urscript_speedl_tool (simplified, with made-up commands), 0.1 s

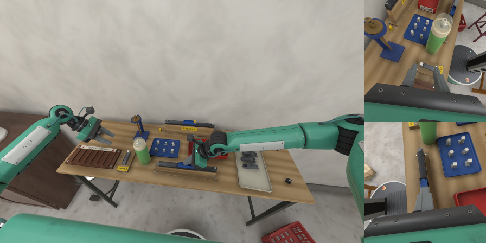R 19 582 322, -58 81 6, 10 0 100, 0. L -349 511 407, 64 77 4, 6 0 -100, 38. Base. Camera 678, 0 70 72, 100 0 0

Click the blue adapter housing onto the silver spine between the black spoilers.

right: speedl(in_tool([-0.029, -0.003, 0.038, 0.00, 0.00, 0.00]), a=5)
right: rq_move(255)
left: speedl(in_tool([0.000, 0.000, 0.000, 0.00, 0.00, 0.00]), a=5)
left: rq_move(167)
set_base([0.000, 0.000, 0.00])
